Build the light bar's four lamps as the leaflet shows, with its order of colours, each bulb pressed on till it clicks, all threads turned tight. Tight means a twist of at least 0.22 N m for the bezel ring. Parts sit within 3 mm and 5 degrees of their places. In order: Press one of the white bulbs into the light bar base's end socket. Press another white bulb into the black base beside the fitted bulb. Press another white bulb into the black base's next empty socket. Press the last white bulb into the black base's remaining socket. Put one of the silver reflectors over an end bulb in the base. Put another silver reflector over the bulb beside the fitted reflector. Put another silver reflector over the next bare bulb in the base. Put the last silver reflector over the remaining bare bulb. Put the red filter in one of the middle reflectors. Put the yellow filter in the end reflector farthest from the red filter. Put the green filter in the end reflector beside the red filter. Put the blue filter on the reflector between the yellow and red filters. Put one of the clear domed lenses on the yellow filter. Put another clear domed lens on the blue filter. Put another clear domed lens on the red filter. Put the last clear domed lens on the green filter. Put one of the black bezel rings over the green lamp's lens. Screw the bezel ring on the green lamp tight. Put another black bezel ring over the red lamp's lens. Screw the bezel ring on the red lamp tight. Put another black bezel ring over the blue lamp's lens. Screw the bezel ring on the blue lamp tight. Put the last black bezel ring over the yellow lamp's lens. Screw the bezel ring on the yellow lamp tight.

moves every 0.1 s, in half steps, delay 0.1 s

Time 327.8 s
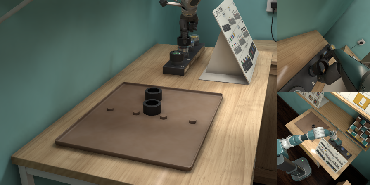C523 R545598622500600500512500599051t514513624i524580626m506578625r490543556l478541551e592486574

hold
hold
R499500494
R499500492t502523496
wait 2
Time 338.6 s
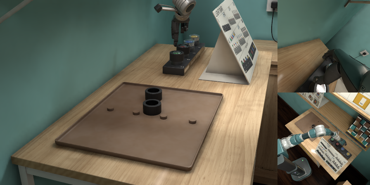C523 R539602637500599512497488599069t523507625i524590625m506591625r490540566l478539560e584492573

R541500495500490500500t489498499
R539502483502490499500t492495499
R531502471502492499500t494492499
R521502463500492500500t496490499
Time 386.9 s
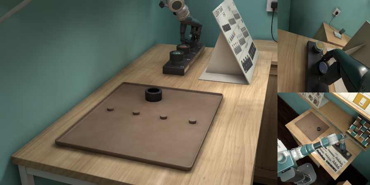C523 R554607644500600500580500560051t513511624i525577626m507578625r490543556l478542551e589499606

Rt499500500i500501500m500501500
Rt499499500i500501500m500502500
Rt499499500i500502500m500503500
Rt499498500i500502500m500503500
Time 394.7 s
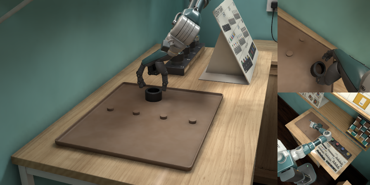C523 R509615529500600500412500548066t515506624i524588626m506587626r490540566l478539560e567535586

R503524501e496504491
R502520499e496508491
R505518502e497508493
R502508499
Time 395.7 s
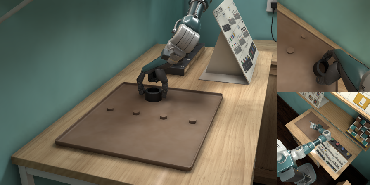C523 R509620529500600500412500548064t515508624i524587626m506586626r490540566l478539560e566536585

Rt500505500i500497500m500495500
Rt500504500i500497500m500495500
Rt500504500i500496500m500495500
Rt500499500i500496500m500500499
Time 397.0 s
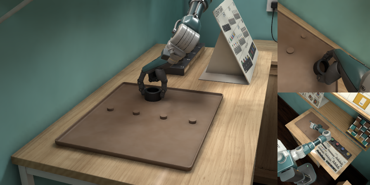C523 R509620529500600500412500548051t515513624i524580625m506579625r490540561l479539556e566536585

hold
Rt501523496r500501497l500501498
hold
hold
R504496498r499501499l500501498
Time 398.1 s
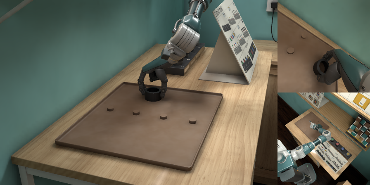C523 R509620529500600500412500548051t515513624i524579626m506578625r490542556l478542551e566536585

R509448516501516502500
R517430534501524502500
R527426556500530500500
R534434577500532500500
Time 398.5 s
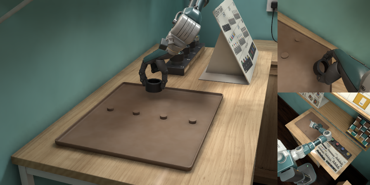C523 R511609533499600500420500560051t515513624i524579626m506578625r490542556l478542551e569531590

R538450592502532499500
R540460598499530498500
R541470600499530498500
R545478603500530500500
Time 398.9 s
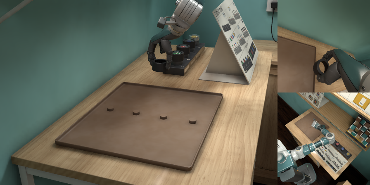C523 R518599552500600499435500576051t515513624i524579626m506578625r490542556l478542551e578522602

R545484603502532499500
R543486603502532499500e555466546
R543490603500530500500e558470542
R545494603499530498500
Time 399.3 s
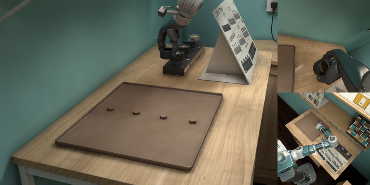C523 R526595574500600500454500589051t515513624i524579626m506578625r490542556l478542551e590515612

R546496605501532497500
R543496603500532500500
R543498603500532500500
R543498603500530500500e551480522
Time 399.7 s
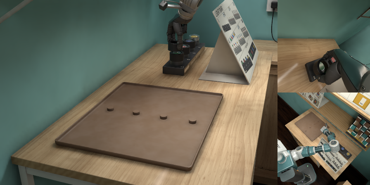C523 R535595596500600500475500597051t515513624i524579626m506578625r490542556l478542551e602507618

R543498603502530499500e547484519
R543498603502530499500e544486516
R542498602500532500500e541488513
R542500602500532500500e538492512
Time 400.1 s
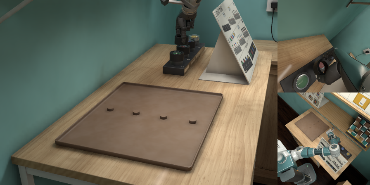C523 R544595618500600500497500600051t515513624i524579626m506578625r490542556l478542551e612504622

R544500601500530500500e533496510
R542498602502530499500e527496508
R542498602502530499500e523504507
R541500600500532500500
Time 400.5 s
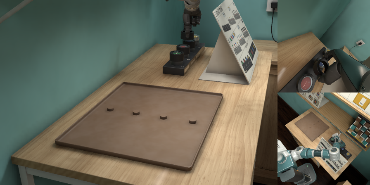C523 R552595640500600500520500598051t515513624i524579626m506578625r490542556l478542551e620503624

R543500599500532500500
R542502595502530499500
R535508581502526499500t501523496i499490498m500488496r500501500
R525514557500522500500
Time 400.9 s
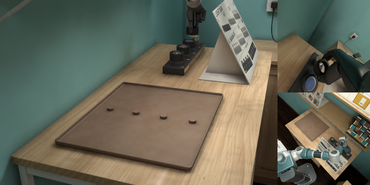C523 R561596661500600500541500591051t515513624i524579626m506578625r490542556l478542551e622505625

R514514533502514499500
R506506513502506499500
hold
hold
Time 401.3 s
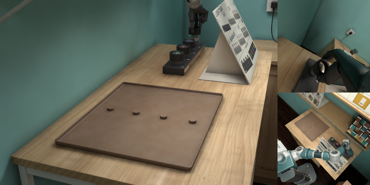C523 R563598668500600500548500587051t515513624i524579625m506578625r490543556l478542551e622507625

hold
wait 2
R499500494
R499500492
R499498494
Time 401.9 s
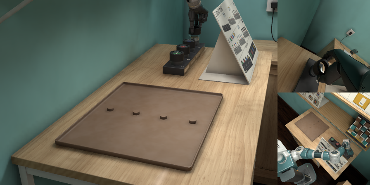C523 R563598667500600500548500588051t515513624i524579625m506578625r490543556l478542551e621507625

hold
hold
R491500493504500485500
R481504491507500471500
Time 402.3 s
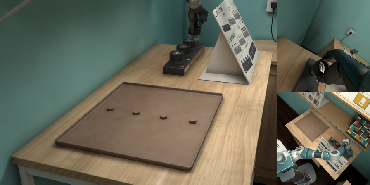C523 R563598667504600501548497587051t515513624i524579625m506578625r490543556l478542551e619507625

R478510490509500470500
R489508494507500477500
R503502497
R508498499
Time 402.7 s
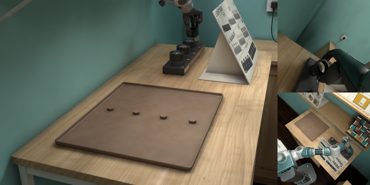C523 R560600666520598505547486587051t515513624i524579625m506578625r490543556l478542551e608510622

R511498500
R508500499
R507502497498500510500
R507504497495500519500
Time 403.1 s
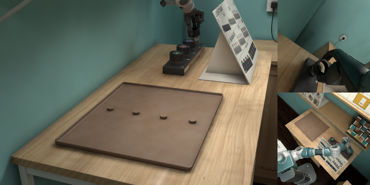C523 R562600667518598505547487587051t515513624i524579625m506578625r490543556l478542551e610510622

R508508499492500527500
R508510499492500527500
R506508499495500519500
hold
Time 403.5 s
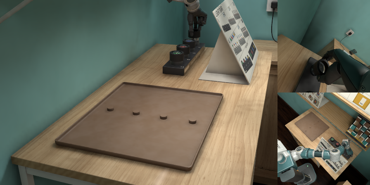C523 R563602667501600500548500588051t515513624i524579625m506578624r490543556l478542551e619509625

hold
hold
hold
R501506497
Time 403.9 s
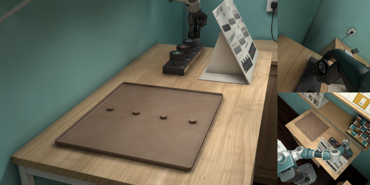C523 R562602667500600500548500588051t515513624i524579625m506578624r490543556l478542551e619509625

R501514497
R498516496
R498512496
R501508497
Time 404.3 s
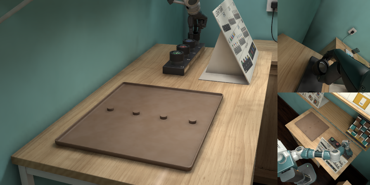C523 R562605667500600500548500588051t515513624i524579625m506578624r490543556l478542551e618510625

R501506497500508500500
R501506497500544500500
R499502498500584500500e443556490
R498502496500606500500
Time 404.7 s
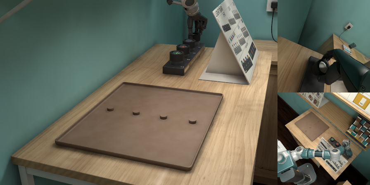C523 R563606667500600500572500570051t513513624i524579625m506578624r490543556l478542551e613515624

R500502496500606500500
R500502496501594497500t505523496i499491499
R500502496501580497500
R500502496500570500500
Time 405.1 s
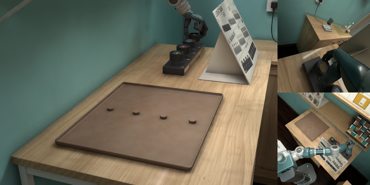C523 R562606667500600500600500510051t513513624i524579625m506579624r490543556l478542551e600528620

R502502495500546500500
R502502495500520500500
hold
Rt505521497i499489499m500486497
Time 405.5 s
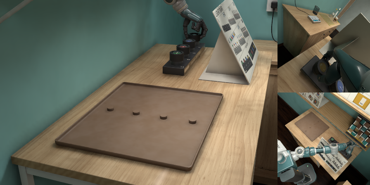C523 R562606667500600500599500489051t514514624i524580625m506579624r490543556l478542551e595534616

Rt504518498i499490500m500488498
Rt502508499i500496500m500495499
Rt499500500i500500499m500501500
Rt500499500i500501500
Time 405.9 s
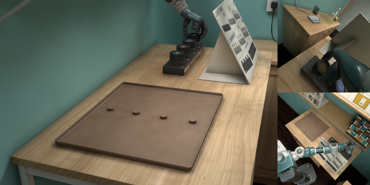C523 R562606667500600500599500489053t514513624i524581625m506581624r490543556l478542551e595534616

Rt500498500i500502500m500501500
Rt500498500i500502500m500501500
Rt500495500i500504500m500504500
Rt501491500i500508500m500510500r500500503l500499501
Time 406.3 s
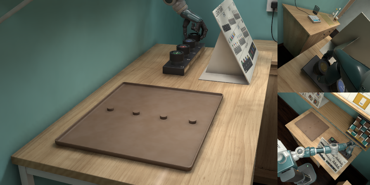C523 R562607668500600499599500489059t514510624i524584625m506583624r490543556l478542551e595534616

Ri500506500r500499504l501498505
Rm501504500r500496505l500498504
Rr500498505l501498506
R505496491r500500504
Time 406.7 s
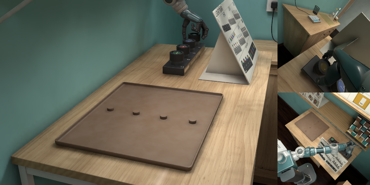C523 R562607668500600500599500489073t515503624i524590625m506591625r490540562l478539556e595534617

R505496491500498500500r500501503l501500504
R506498493500476500500t500501500r500500502l500500502
R507496495502448499500
R507492495502432499500r500499501
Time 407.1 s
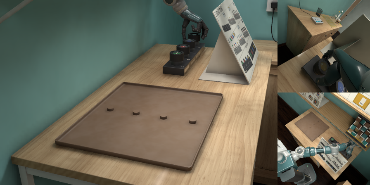C523 R562607668501600500600499507072t515503624i524590625m507591625r490541565l479539559e599528619

R506472493500450496500
R504448494502478490500
R513452499504496485500
R522474501504500485500
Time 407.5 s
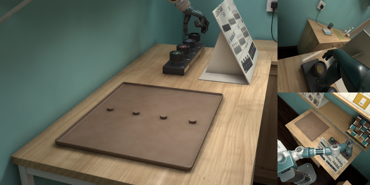C523 R564599668507600502595493529072t515503624i524590625m507591625r490540566l479539559e603520621

R520498502504502489500
R513508501502502495500
R504510509499496498500
R500504526500490500500m500500501
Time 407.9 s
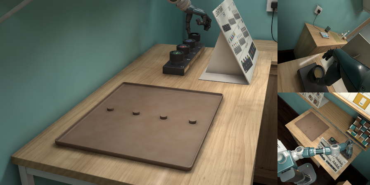C523 R566600669512599503595488529073t513503624i524590625m507591625r490540566l479539559e602520621

R506502534502488499500t502501501
R518502536502488499500t504502501
R531502530502488499500t505504501
R540502522501488497500t504508501
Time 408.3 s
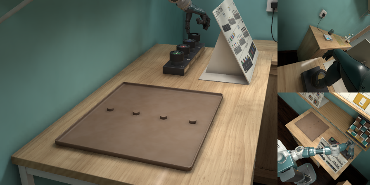C523 R568600676510599504592489538080t517496624i524590625m507591626r490540566l479539559e604520621

R543502508501488497500t500510501
R541502495501486497500t495512501e539486514
R537500480499486498500t491509501
R528500468499486498500t489505500
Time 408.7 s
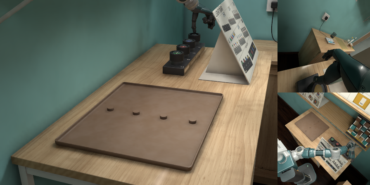C523 R576600678511599505589488545067t521509625i524590625m507591626r490540566l479539559e613516625

R514500461500486500500t491500500
R501500462500486500500t494497499
R489500465500486500500t496494499
R479502468500486500500t498491499
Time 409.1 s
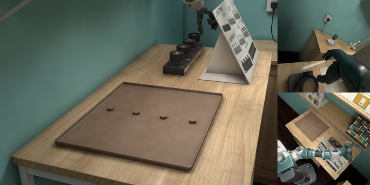C523 R577600671510599507584488554063t511512624i524590625m507591626r490540566l479539559e617511625

R470500472500486500500t501490500
R463500481500488500500t503490500
R461500495500488500500t505492500
R459500507500488500500t506493500
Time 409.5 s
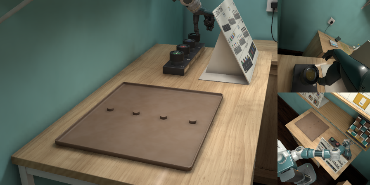C523 R570600667510599507578488561072t510503624i524590625m507591626r490540566l479539559e613511624

R464500518500488500500t506495500
R470502526502488499500t506497500
R480500535502488499500t505499500
R491500539502488499500t505502501
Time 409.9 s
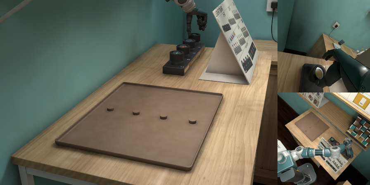C523 R563600672509599508572488568078t515498624i524590625m507591626r490540566l479539559e609514623

R506500539503488501500
R517500534503488501500t502505501
R527498527500488500500t500507501
R533500521500486500500t498509501
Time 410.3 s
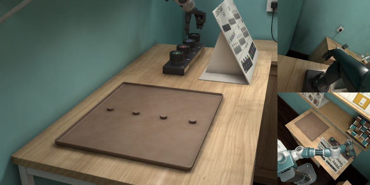C523 R565600680508599509566489574079t522497624i524590625m507591626r490540566l479539559e611514624

R539500509502486499500t494509500
R541500495502486499500t491508500
R535500480501486497500t489504500
R527500471499486498500t488499500
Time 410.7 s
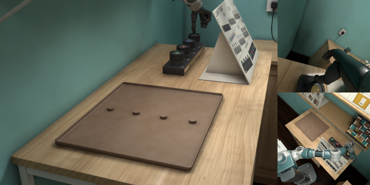C523 R573600681507599510559488580066t519510624i524590625m507591626r490540566l479539559e618509625

R513500464500486500500t491496500
R505502461500486500500t493493499
R491502460500486500500t497490499
R480500463500488500500t500490499
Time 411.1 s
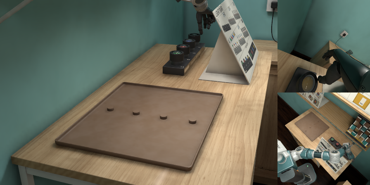C523 R574601674506599511551488585067t509509624i524590625m507591626r490540566l479539559e622505625

R469500470500488500500t503491500
R464502478500488500500t505492500
R461500491500488500500t506495500
R460500502500488500500t507496500
